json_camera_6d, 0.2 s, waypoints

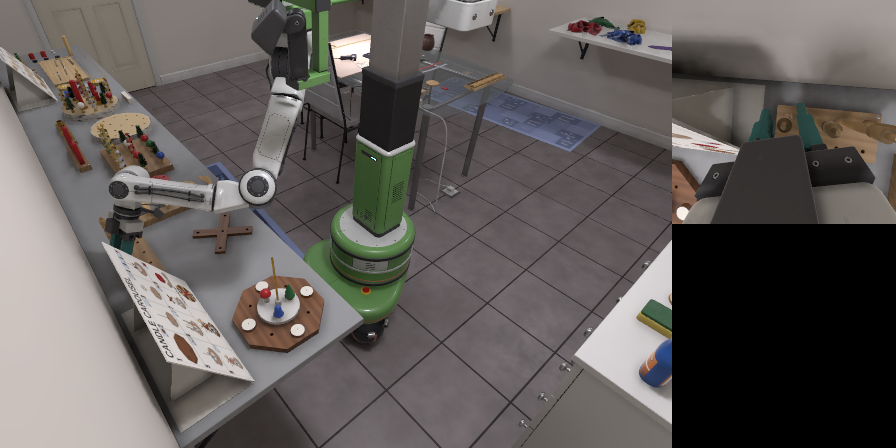R -610 91 1128, -30 92 27, -81 -39 44, 36. Base. Camera 1718, 1 -75 -66
{"arm": {"position": [-0.610, 0.091, 1.128], "rotation": [-0.505, 0.086, -0.859, -0.811, -0.387, 0.438], "gripper": 0.036}, "base": [0.000, 0.000, 0.000]}

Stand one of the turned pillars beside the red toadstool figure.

{"arm": {"position": [-0.610, 0.092, 1.128], "rotation": [-0.505, 0.084, -0.859, -0.811, -0.388, 0.438], "gripper": 0.000}, "base": [0.000, 0.000, 0.000]}
